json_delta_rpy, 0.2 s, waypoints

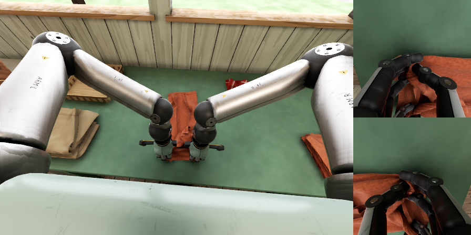R 329 -68 20, 0 0 -100, -100 -2 0, 3, tips 0 -13 143, 23 -12 140, 0 7 147, -23 -7 142. L 328 74 20, 0 0 -100, 100 2 0, 2, tips 0 8 141, 23 9 140, 0 -11 146, -23 2 145. Base. Head 5 57. Camera 124 6 653, 54 4 -84, 8 -100 0

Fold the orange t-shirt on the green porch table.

{"right": {"position": {"x": -0.3, "y": -0.4, "z": -0.9}, "rotation": {"roll": -0.1, "pitch": 0.1, "yaw": -0.1}, "grip": 0.00, "thumb": {"thumb_x": 0.0, "thumb_y": 20.8, "thumb_z": -11.5}, "index": {"index_x": 0.0, "index_y": -1.6, "index_z": -1.2}, "middle": {"middle_x": 0.0, "middle_y": -19.8, "middle_z": -9.1}, "ring": {"ring_x": 0.0, "ring_y": -4.2, "ring_z": -2.8}}, "left": {"position": {"x": 0.4, "y": 0.8, "z": -0.2}, "rotation": {"roll": 0.1, "pitch": 0.0, "yaw": 0.1}, "grip": 0.00, "thumb": {"thumb_x": 0.0, "thumb_y": -17.8, "thumb_z": -10.6}, "index": {"index_x": 0.0, "index_y": 1.3, "index_z": -0.8}, "middle": {"middle_x": 0.0, "middle_y": 15.2, "middle_z": -6.2}, "ring": {"ring_x": 0.0, "ring_y": 9.9, "ring_z": -5.9}}, "head": {"pan": -0.1, "tilt": -0.1}}
